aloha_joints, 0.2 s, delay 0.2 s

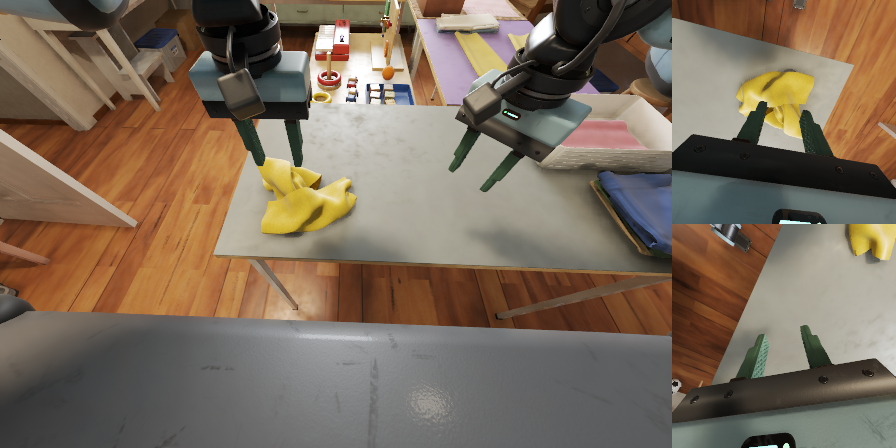R joints 143 46 -98 114 -73 91 -67, 454 -200 170, -1 0 -100, 72 70 -1, 45. L joints 153 29 -104 108 117 -83 73, 449 94 199, -1 -1 -100, 1 100 -1, 45. Torso joints 343. Base. Camera 203 2 427, 51 2 -86, 4 -100 0
[2.664, 0.500, -1.817, 1.880, 2.041, -1.450, 1.281, 0.41, 2.503, 0.802, -1.713, 1.996, -1.270, 1.593, -1.164, 0.41, 0.343, 0.000, 0.000, 0.000]

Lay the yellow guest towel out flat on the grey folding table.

[2.648, 0.528, -1.803, 1.894, 2.019, -1.456, 1.176, 0.37, 2.490, 0.766, -1.708, 1.951, -1.264, 1.589, -1.171, 0.44, 0.343, 0.000, 0.000, 0.000]
